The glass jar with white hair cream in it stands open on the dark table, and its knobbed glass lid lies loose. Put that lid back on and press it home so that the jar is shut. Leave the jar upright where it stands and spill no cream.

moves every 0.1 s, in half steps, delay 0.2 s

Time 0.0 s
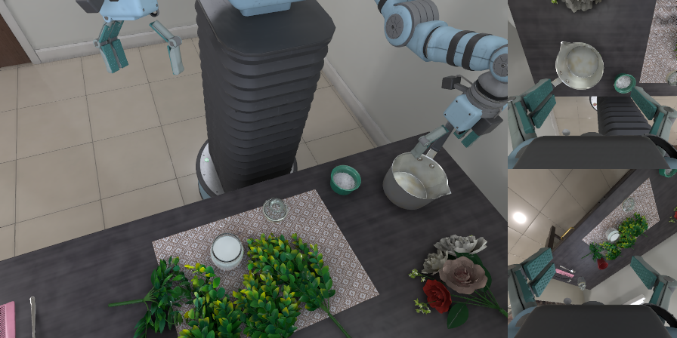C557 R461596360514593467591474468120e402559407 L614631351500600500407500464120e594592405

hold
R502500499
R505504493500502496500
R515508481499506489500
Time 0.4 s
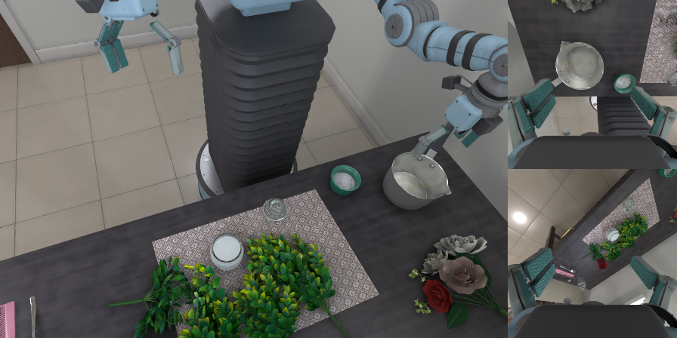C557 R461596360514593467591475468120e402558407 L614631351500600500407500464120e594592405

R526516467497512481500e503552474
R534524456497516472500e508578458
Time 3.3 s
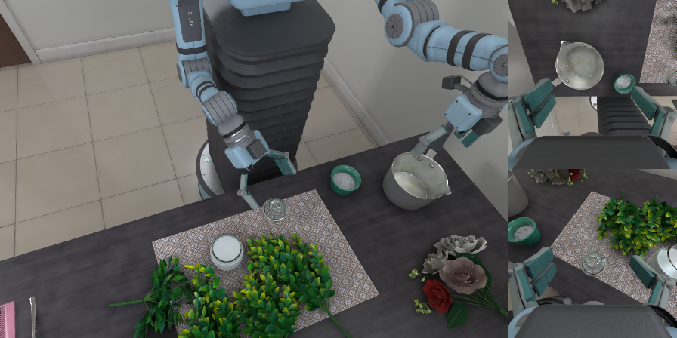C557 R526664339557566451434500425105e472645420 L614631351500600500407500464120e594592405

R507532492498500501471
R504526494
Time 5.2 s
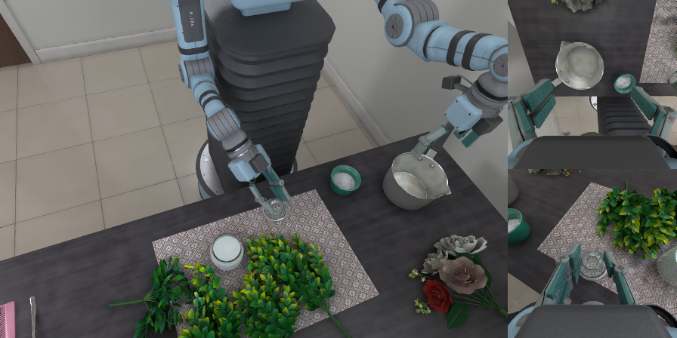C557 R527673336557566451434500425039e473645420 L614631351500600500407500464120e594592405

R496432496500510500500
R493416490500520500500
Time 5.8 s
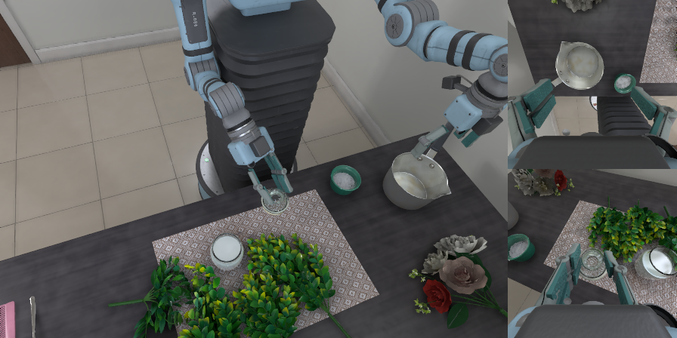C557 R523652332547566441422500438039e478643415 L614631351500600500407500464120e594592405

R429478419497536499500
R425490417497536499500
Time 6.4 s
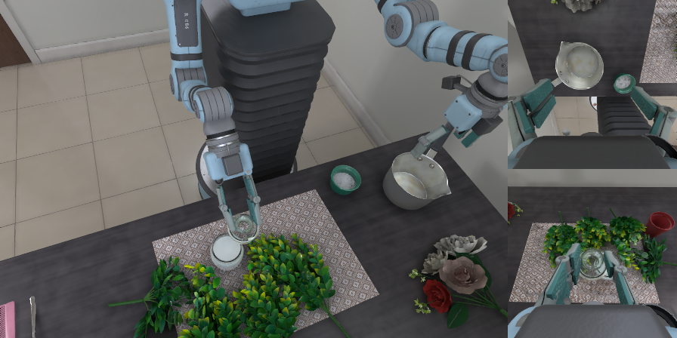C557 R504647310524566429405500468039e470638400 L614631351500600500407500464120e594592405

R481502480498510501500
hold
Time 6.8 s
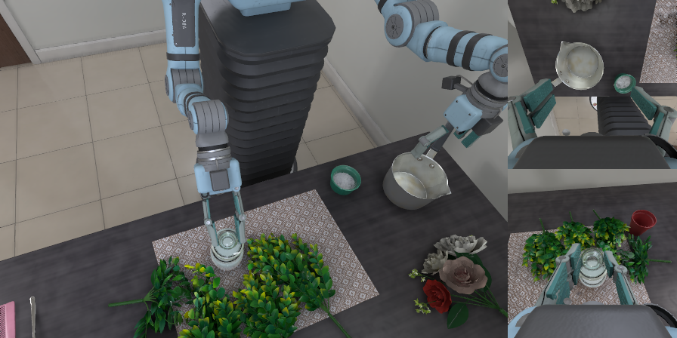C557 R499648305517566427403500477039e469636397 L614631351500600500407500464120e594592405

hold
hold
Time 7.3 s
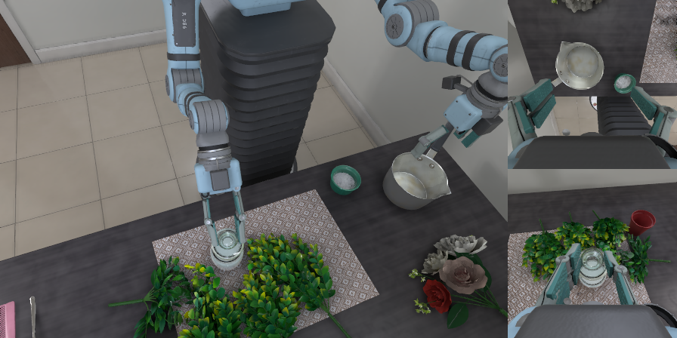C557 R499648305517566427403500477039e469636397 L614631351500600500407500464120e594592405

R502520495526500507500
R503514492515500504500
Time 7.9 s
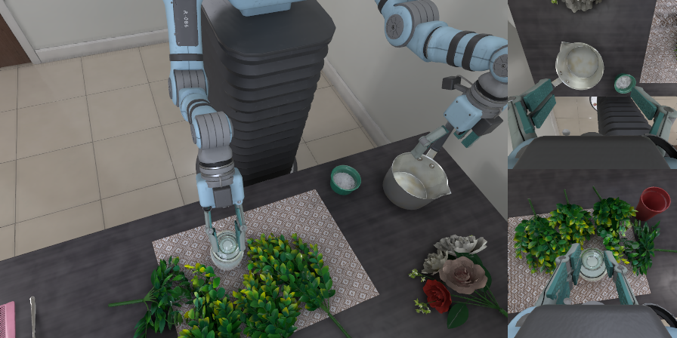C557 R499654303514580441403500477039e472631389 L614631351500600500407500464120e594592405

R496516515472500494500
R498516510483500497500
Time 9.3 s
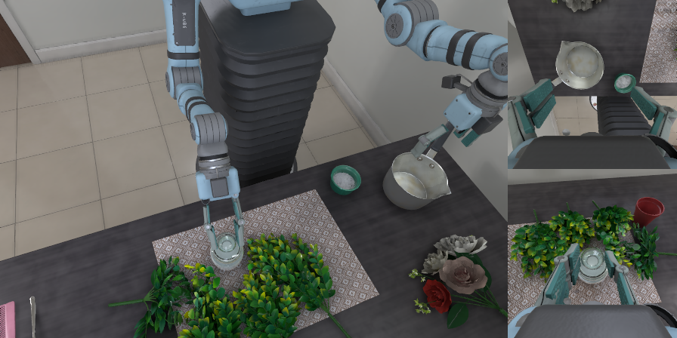C557 R498659306518565426403500477055e468639402 L614631351500600500407500464120e594592405

R500494504500500500508
R496486511
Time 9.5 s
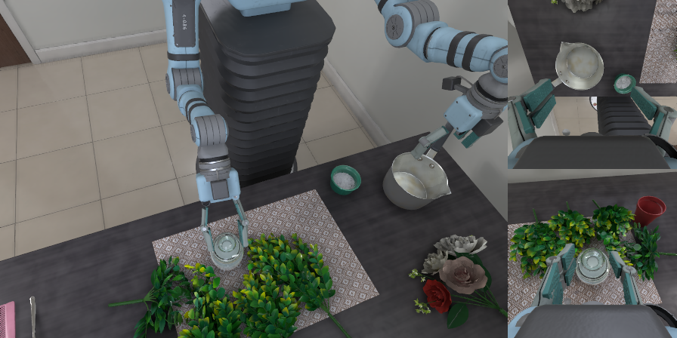C557 R499659306518566427403500477058e468639402 L614631351500600500407500464120e594592405

R494476519500500500518
R490458534
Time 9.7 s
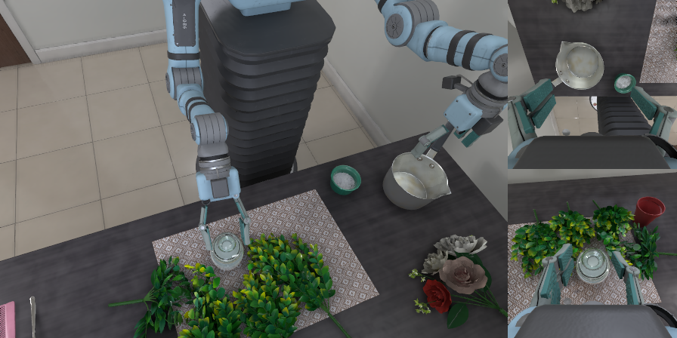C557 R498658307518566427403500477066e468639402 L614631352500600500407500464120e594592405

R490446547500500500528
R487440555
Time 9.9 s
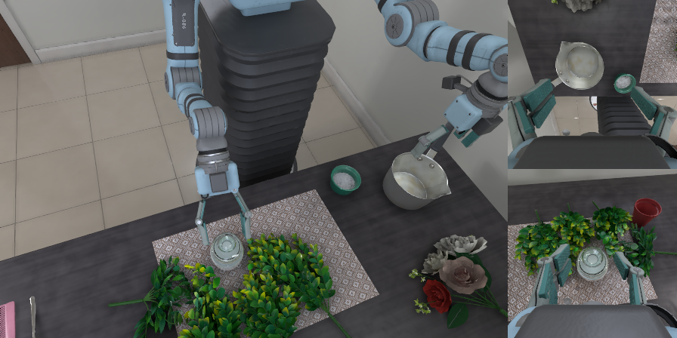C557 R497654310518565426403500477084e466640404 L614631351500600500407500464120e594592405

R487442555500500500529
R489452546
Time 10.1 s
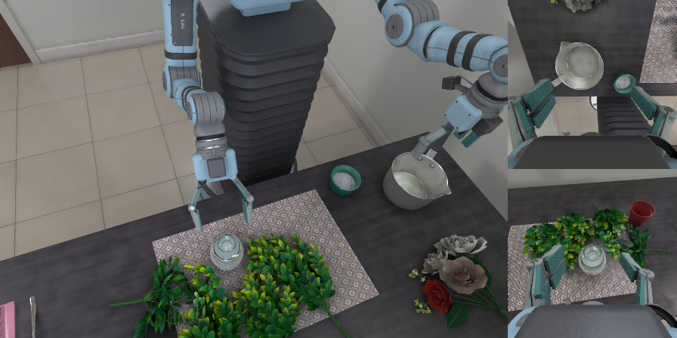C557 R496648316518565426403500477102e464640406 L614631351500600500407500464120e594592405

R492466533
R496482518
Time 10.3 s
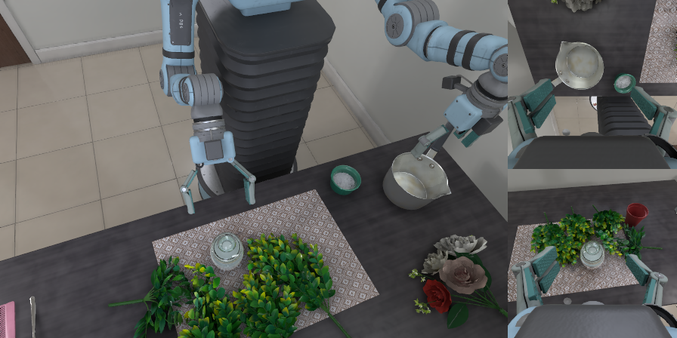C557 R495642321518565426403500477120e462640407 L614631352500600500407500464120e594592405

hold
hold
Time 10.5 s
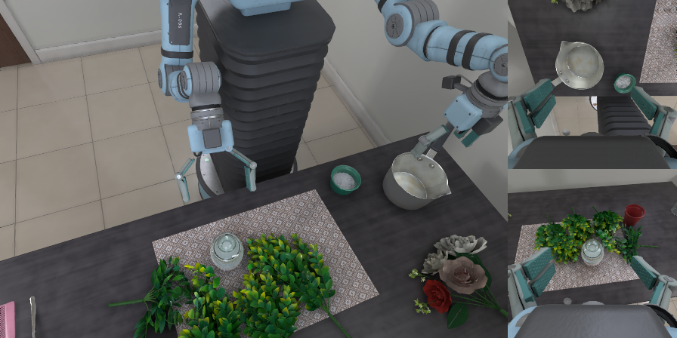C557 R494640323518565426403500477120e462640407 L614631351500600500407500464120e594592405

hold
hold
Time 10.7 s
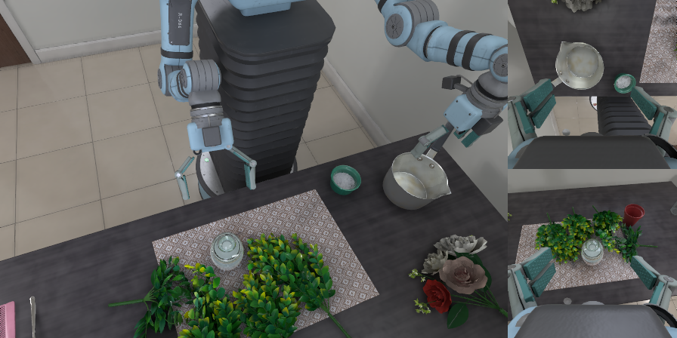C557 R494640323518565426403500477120e462640407 L614631351500600500407500464120e594592405

hold
hold
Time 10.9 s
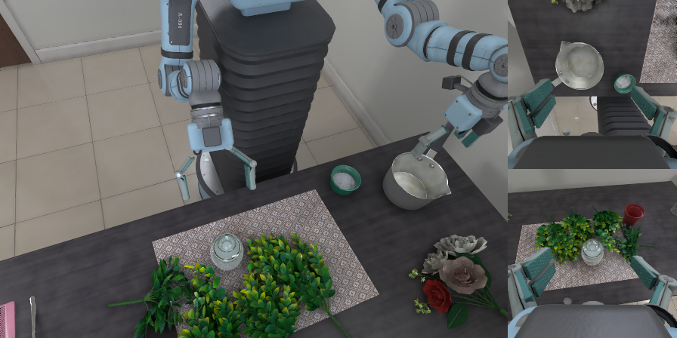C557 R494640323518565426403500477120e462640406 L614631351500600500407500464120e594592405

hold
hold
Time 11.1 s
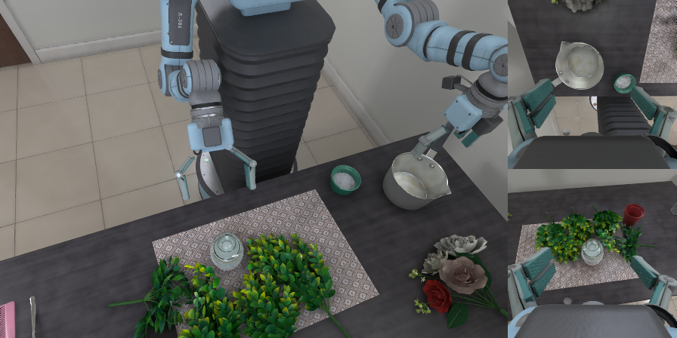C557 R494640323518565426403500477120e462640406 L614631351500600500407500464120e594592405

hold
hold
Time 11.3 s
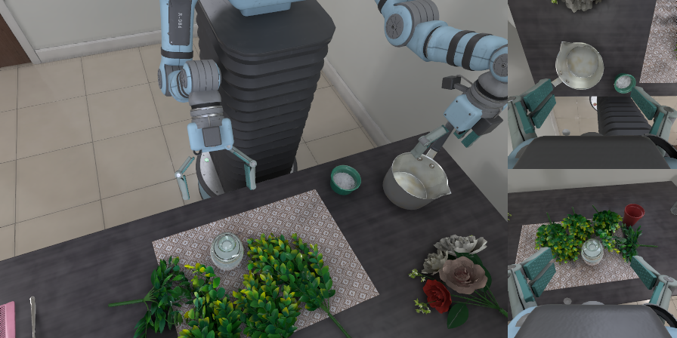C557 R494640323518565426403500477120e462640406 L614631351500600500407500464120e594592405

hold
hold
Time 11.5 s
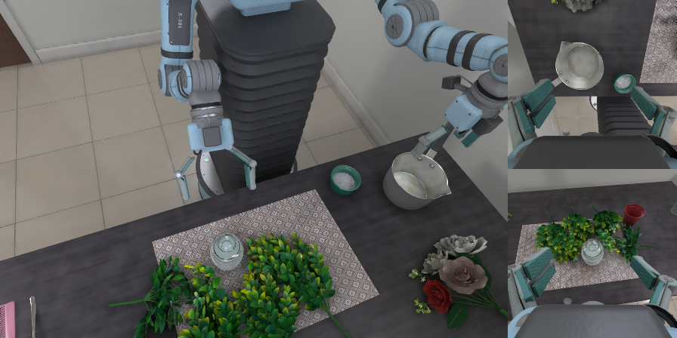C557 R494640323518565426403500477120e462640406 L614631351500600500407500464120e594592405

done
